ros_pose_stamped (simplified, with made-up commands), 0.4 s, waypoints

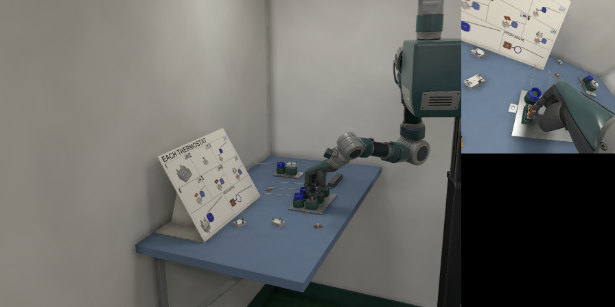R 391 -35 56, 14 14 -98, 84 -54 4, 0, tips 15 38 123, 16 55 124, 6 45 64, -10 42 57, -21 41 52. Base. Camera 365 1502 642, 19 -94 -27, -98 -19 -5
pose: {position: {x: 0.3908, y: -0.0354, z: 0.0559}, orientation: {x: -0.873, y: -0.477, z: -0.096, w: 0.030}}
gripper: {position: 0.0000}
thumb: {thumb_x: 0.0148, thumb_y: 0.0380, thumb_z: 0.1232}
index: {index_x: 0.0164, index_y: 0.0548, index_z: 0.1242}
middle: {middle_x: 0.0063, middle_y: 0.0449, middle_z: 0.0643}
ring: {ring_x: -0.0102, ring_y: 0.0417, ring_z: 0.0573}
little: {little_x: -0.0213, little_y: 0.0412, little_z: 0.0520}
base: {forward: 0.0000, left: 0.0000, turn_left: 0.000}

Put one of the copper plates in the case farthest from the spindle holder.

pose: {position: {x: 0.3946, y: -0.0332, z: 0.0532}, orientation: {x: -0.877, y: -0.480, z: -0.017, w: 0.016}}
thumb: {thumb_x: 0.0158, thumb_y: 0.0422, thumb_z: 0.1223}
index: {index_x: 0.0169, index_y: 0.0510, index_z: 0.1227}
middle: {middle_x: 0.0063, middle_y: 0.0449, middle_z: 0.0642}
ring: {ring_x: -0.0105, ring_y: 0.0420, ring_z: 0.0570}
little: {little_x: -0.0208, little_y: 0.0411, little_z: 0.0520}
